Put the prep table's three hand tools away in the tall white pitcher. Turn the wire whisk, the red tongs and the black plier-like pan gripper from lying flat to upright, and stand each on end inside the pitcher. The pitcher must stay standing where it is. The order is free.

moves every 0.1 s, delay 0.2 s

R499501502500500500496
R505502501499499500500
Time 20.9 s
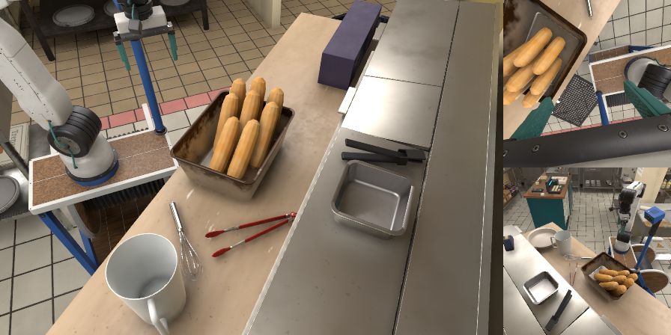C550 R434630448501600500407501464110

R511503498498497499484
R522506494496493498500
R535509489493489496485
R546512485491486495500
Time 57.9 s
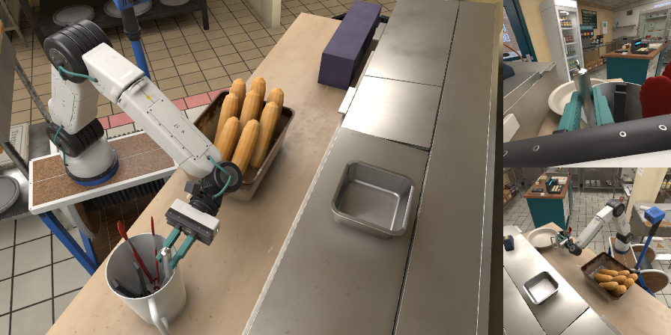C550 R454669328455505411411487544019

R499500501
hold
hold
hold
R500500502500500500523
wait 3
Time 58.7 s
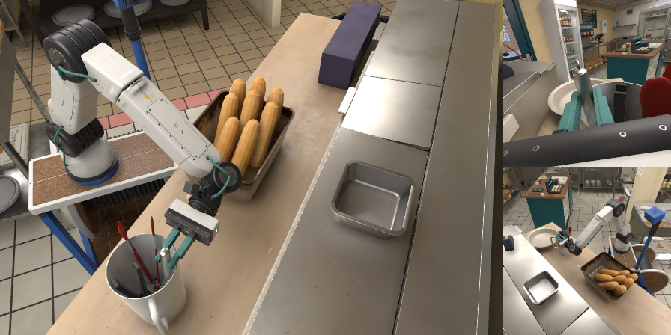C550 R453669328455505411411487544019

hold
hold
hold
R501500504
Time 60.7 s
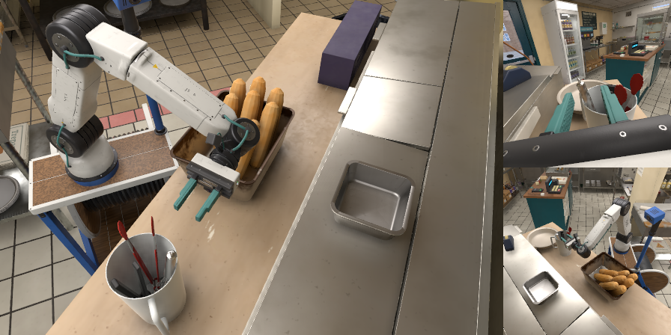C550 R465655350455505411411487544042

hold
hold
hold
hold
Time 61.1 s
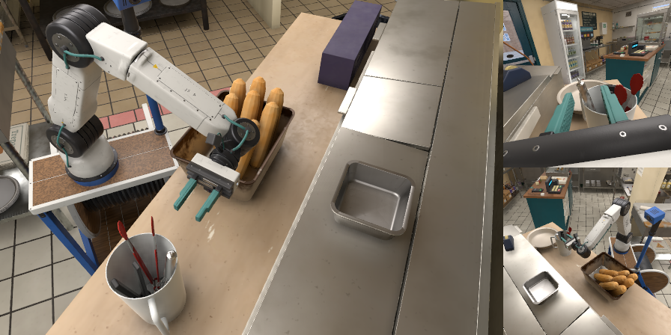C550 R465655350455505411411487544042

hold
hold
hold
hold
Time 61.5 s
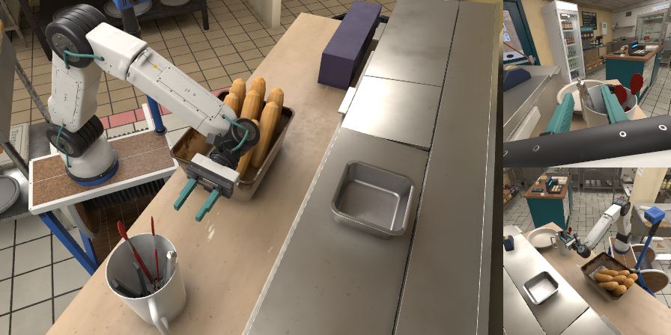C550 R465655350455505411411487544042

done
